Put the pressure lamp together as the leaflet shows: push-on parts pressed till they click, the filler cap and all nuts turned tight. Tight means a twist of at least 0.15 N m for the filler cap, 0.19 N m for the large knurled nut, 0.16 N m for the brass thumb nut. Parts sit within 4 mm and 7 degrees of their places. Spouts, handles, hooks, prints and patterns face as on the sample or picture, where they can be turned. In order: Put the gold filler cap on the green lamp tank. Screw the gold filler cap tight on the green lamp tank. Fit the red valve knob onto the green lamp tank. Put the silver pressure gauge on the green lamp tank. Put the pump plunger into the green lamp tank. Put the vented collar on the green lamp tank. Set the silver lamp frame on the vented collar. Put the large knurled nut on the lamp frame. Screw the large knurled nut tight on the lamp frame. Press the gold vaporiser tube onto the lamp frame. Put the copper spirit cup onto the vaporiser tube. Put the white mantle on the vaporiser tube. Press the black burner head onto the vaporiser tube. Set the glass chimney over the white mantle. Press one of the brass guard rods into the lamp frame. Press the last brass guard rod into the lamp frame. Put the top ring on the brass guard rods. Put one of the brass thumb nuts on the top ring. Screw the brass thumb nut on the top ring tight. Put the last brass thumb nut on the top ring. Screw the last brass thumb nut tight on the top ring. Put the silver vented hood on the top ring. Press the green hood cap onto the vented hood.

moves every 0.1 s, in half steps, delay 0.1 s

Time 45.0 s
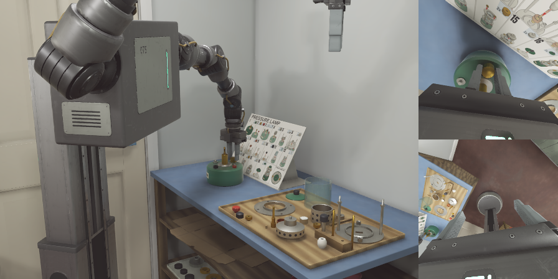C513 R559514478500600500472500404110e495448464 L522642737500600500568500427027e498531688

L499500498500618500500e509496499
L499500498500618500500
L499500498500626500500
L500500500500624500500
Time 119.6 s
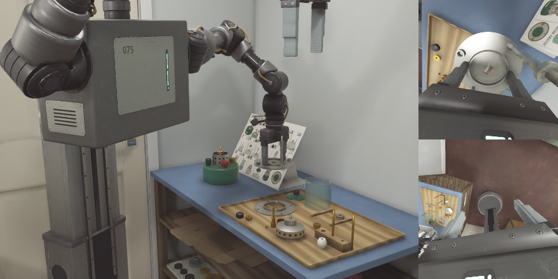C513 R538514448500600500448500415110e473449450 L554624666500600500578500562086e514511677

L417484608500536500500
L417482608501538501500
L415482607501538501500
L415482607500538500500e451474503
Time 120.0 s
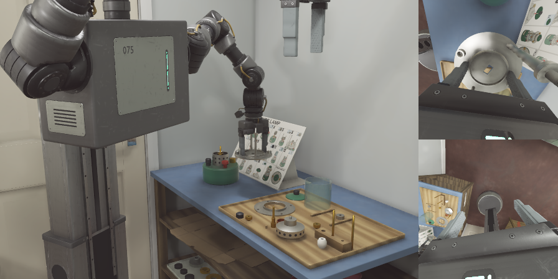C513 R538514448500600500448500415110e473449450 L537621688500600500592500540086e500502680

L415484610500538500500e456484503
L418484607501538499500
L419486603503536500500
L430490588501532501500
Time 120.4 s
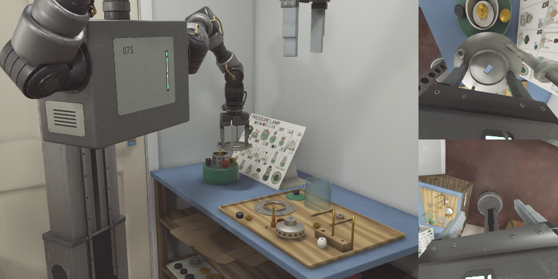C513 R538514448500600500448500415110e473449451 L519617710500600500599500514086e492498680

L444498571500528500500
L467512543500518500500
L484524523501512501500
L496520507
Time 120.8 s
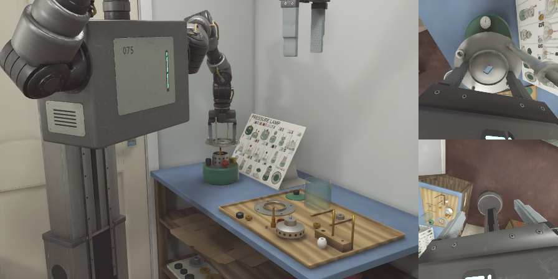C513 R538514448500600500448500415110e473449451 L509618722500600500600500497086e490501681

L499508501
hold
hold
hold
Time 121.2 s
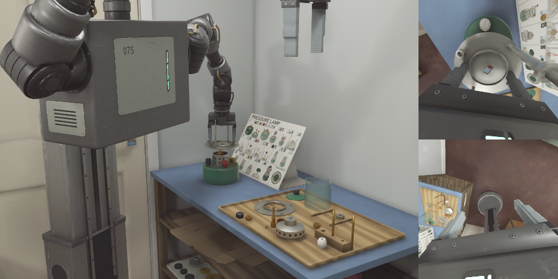C513 R538514448500600500448500415110e473449451 L509621723499600500600501495086e491503681

L500498500499500499500
L499500507
L495502520
L494502533
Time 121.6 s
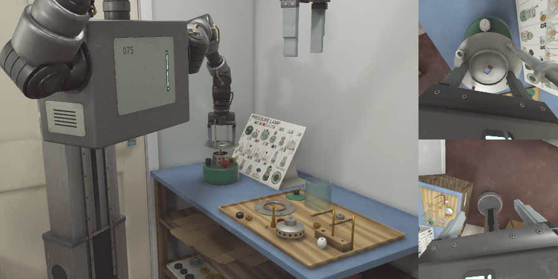C513 R538514448500600500448500415110e473449451 L509621725500600500600500495086e491505682

L493502540
L494504533e496532504
L496512518
L497518506
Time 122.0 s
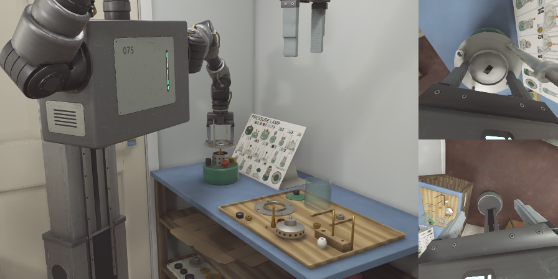C513 R538514448500600500448500415110e473449451 L508622731500600499600500495086e491509682

L499522501
L500526500e489536503
L500530500e483546500
L500530500e486546500
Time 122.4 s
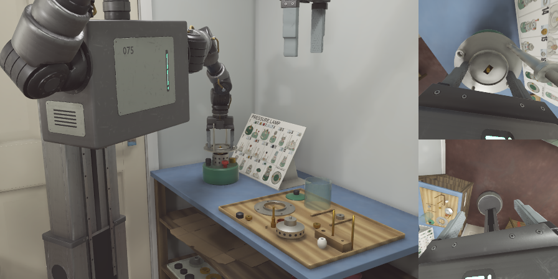C513 R538514447500600500448500415110e473449451 L508627731500600500600500495086e490515683

L499524499e492536500
L499514499e491524497
L499504499e496510499
hold
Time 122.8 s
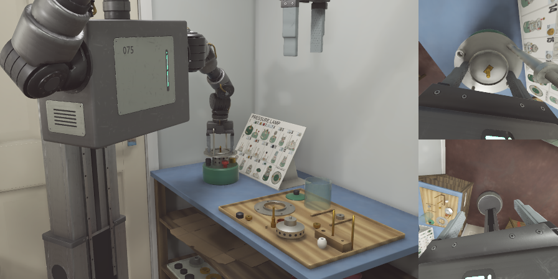C513 R538514448500600500448500415110e473449451 L508631732500600499600500495086e488523683

hold
hold
L500502500500500500510
hold
L500502500
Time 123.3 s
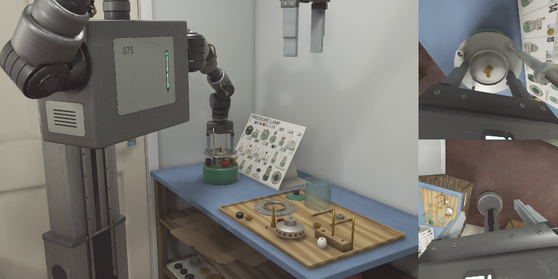C513 R538514447500600500448500415110e473449451 L507631731500600499600500495092e487523683

hold
L500498500
L500482500
L500462500e486474500
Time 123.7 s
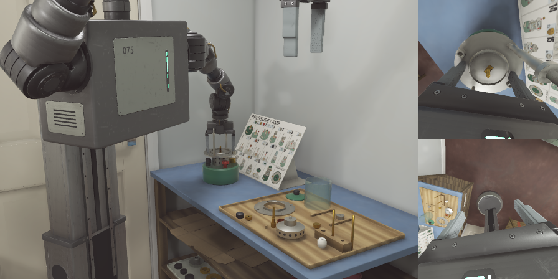C513 R538514448500600500448500415110e473449451 L508631731500600500600500495096e487523683

L500442500
L499428499
L499410499500498500500
L500394497500498500460
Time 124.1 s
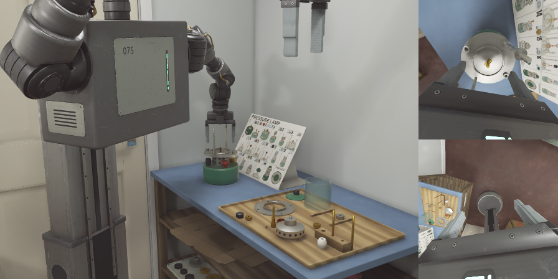C513 R538514448500600500448500415110e473449451 L508619731500600500600500496096e484515683

L507390490500496500460
L518402478500496500460
L536436457499496499460
L555474436499494499465
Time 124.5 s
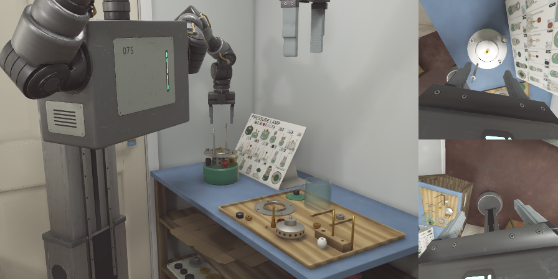C513 R538514448500600500448500415110e473449451 L510598729500600501600500498065e481498681

L571508419499492499500
L582530407499492501500e516516504
L587540403499494501500e529530508
L588542401500494500500
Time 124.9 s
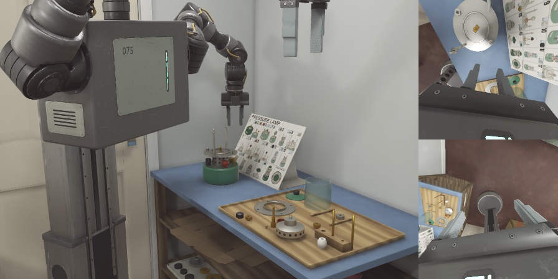C513 R538514447500600500448500415110e473449451 L525600712500600500600500503038e482495680

L588540401499492499500
L586540400499492499500
L585538402499494499500
L585538402500494500500
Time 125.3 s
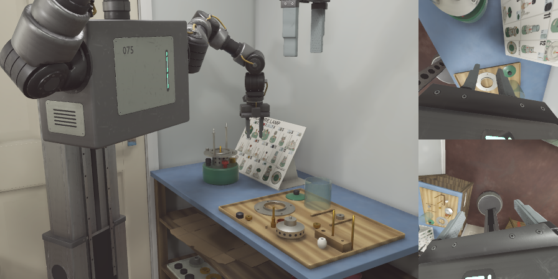C513 R538514448500600500448500415110e473449451 L543608692500600500600500508038e492502681

L585540402500492500500e582544489
L586540400500492500500e587548484
L587538403500494500500
L587538403499494499500
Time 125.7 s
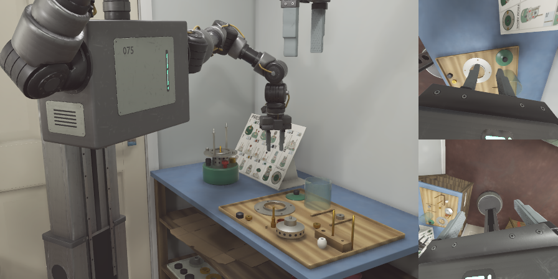C513 R538514448500600500448500415110e473449451 L560616672500600500599500513038e508510679

L585540402499492499500
L585540402500492500500
L585540402500494500500
L585540402500494500500
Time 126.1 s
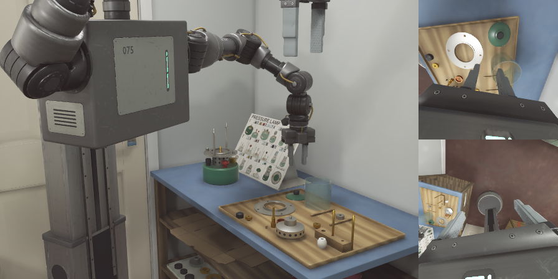C513 R538514448500600500448500415110e473449450 L578625651500600500598500518038e528519671

L585538402501492499500
L585540402501492499500
L581550406499494499500e585546410
L576562415499494499500e578548403
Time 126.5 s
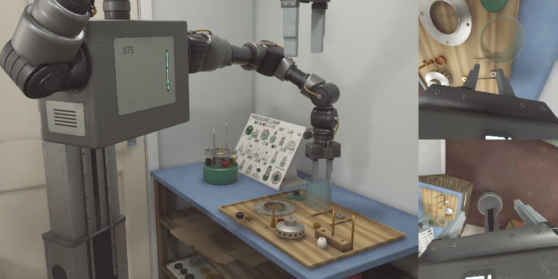C513 R538514448500600500448500415110e473449450 L596633631500600500597500524038e548528656

L559576435501494499500
L537586455501494499500
L516576480
L504552496
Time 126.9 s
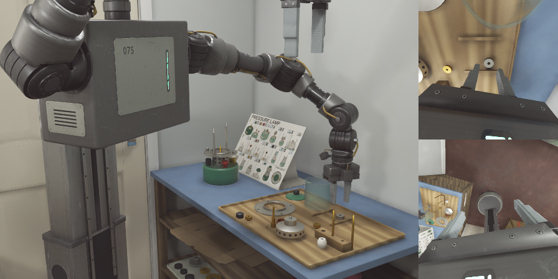C513 R538514447500600500448500415110e473449451 L606649619500600500596500528038e561539637

L500526503
hold
hold
hold
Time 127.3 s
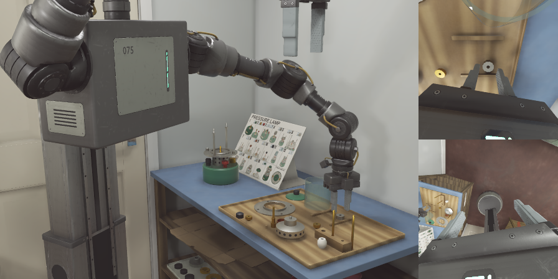C513 R538514448500600500448500415110e473449451 L607654619501600500596499527038e562544633

hold
L500510500
L500522500
L500528500499500501500
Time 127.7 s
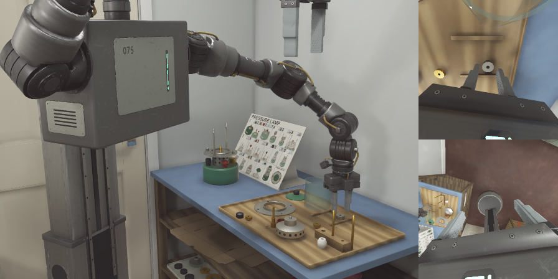C513 R538514447500600500448500415110e473449451 L607656619501600500596499528038e562544633

L500524500
L500516500
L499510499
hold
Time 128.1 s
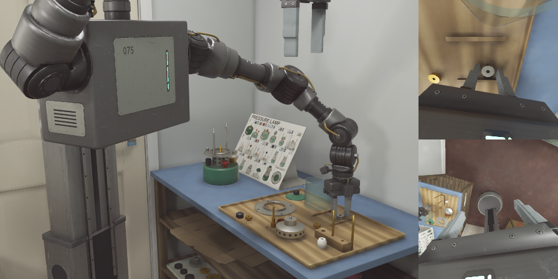C513 R538514447500600500448500415110e473449451 L607660619500600499596500528038e562548630

hold
L500498500500500500496
hold
hold
L500500500500500500496
